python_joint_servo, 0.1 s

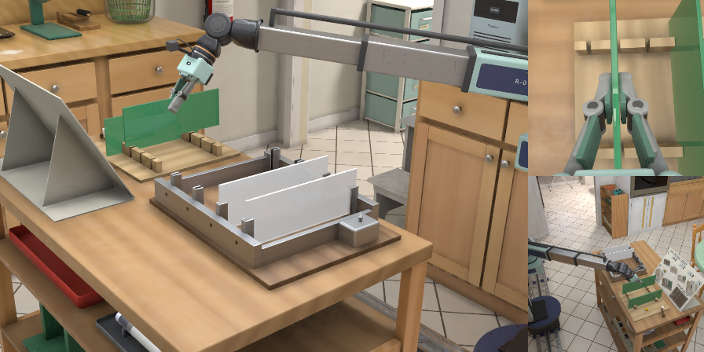R joints 48 96 236 236 31 -70 128, 817 -691 146, 65 0 -76, 0 -100 0, 5. Torso joints 588. Base. Camera 1719 788 688, -58 -71 -39, -78 63 1
arm.servo_j([0.841, 1.680, 0.236, 0.236, 0.546, -1.217, 2.228])
arm.gripper.move(0.005)
torso.move(0.588)
base.move(0.000, 0.000, 0.000)

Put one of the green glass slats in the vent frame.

arm.servo_j([0.811, 1.728, 0.226, 0.226, 0.526, -1.242, 2.280])
arm.gripper.move(0.000)
